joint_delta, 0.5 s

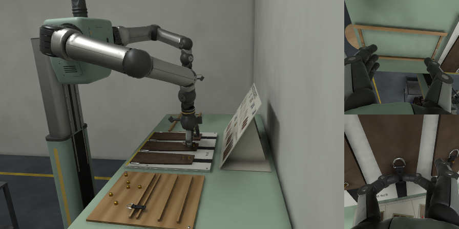R joints 76 16 -102 81 -65 -8 65, 525 -15 29, 0 14 -99, 2 99 14, 8, tips 0 -16 129, 23 78 145, 0 10 131, -23 78 145. L joints 102 68 -116 110 -74 0 -140, 456 390 145, 0 -1 -100, -1 -100 1, 105, tips 0 62 145, 23 -60 147, 0 -61 146, -23 -61 146. Torso joints 858. Base. Camera 718 -1165 505, -22 94 -28, 98 21 -6

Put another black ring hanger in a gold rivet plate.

R497497497493503501491492t500506497i500500500m500491495r500500500 L500500500499500500500501t500501500i500500500m500500500r500500500 B500500500
